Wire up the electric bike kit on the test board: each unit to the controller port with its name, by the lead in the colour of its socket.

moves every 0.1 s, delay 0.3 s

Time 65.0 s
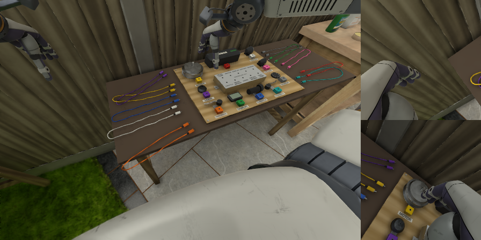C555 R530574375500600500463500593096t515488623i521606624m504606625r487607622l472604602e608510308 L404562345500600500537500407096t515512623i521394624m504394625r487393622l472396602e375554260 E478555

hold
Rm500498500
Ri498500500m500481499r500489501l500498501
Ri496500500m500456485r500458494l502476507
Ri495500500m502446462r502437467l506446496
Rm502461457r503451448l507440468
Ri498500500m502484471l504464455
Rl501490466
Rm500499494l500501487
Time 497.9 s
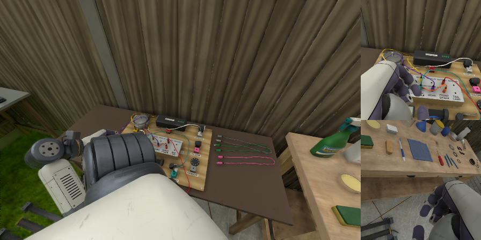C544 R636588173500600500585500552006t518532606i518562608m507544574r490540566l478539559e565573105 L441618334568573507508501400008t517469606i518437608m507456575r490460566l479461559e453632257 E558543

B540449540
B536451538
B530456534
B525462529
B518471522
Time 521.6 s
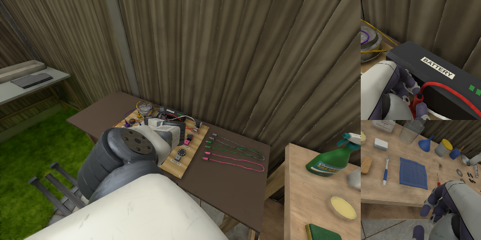C544 R636589173500600500585500552006t518532606i518562608m507544574r490540566l478539559e563573106 L480679440565570530541500409000t518464605i519444608m507455563r490456555l478458550e496607344 E558543

hold
hold
hold
hold
hold
Lt503475483i506525480
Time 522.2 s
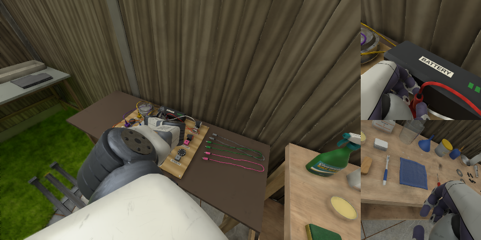C544 R636589173500600500585500552006t518532606i518562608m507544574r490540566l478539559e563573106 L480679440564572527538500408000t518464605i518444608m507455563r490456555l478458550e495607344 E558543

L498504498500499501500t504474481i507526478
L498504498500498501500t504473480i507527477e503498500
L498504498500497501500e505498500
L497504499500494500500
L497504499500492500500
L497505498500490501500
L497505498500488501500
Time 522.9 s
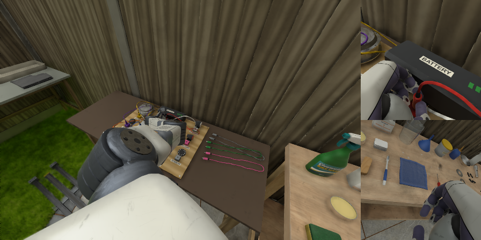C544 R636589173500600500585500552006t518532606i518562608m507544574r490540566l478539559e563573106 L481680440563572529541501409000t518462604i519443608m507455563r490456555l478458550e496607344 E558543

L498505498499488500500
L497505498499489500500
Lt503476483i506523481
L496503499500496501500
Lt503475482i506524480
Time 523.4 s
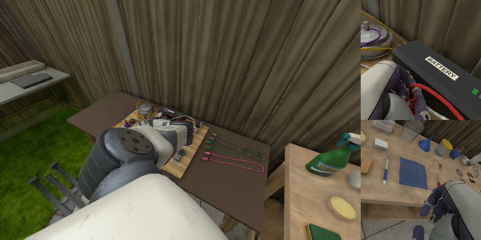C544 R636589173500600500585500552006t518532606i518562608m507544574r490540566l478539559e563573106 L480680440557572539556501417000t519459603i520449606m507455562r490456555l478458550e503605343 E558543

Lt503474480i506524478
Lt504474479i507525477
hold
hold
hold
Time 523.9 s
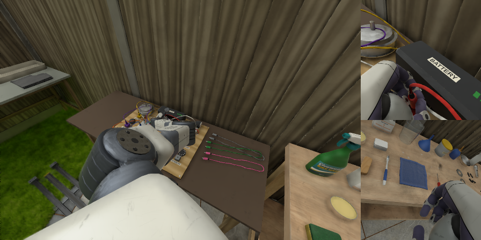C544 R636589173500600500585500552006t518532606i518562608m507544574r490540566l478539559e563573106 L480680440555572542559502420000t519459605i519449607m507455563r490456555l478458550e506605342 E558543

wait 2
L497504499498500502500t504474479
L497504499496500505500
L497503500494500507500
L497503500493499509500
L497504500493499509500
L497504500494499508500
L497503500495500506500
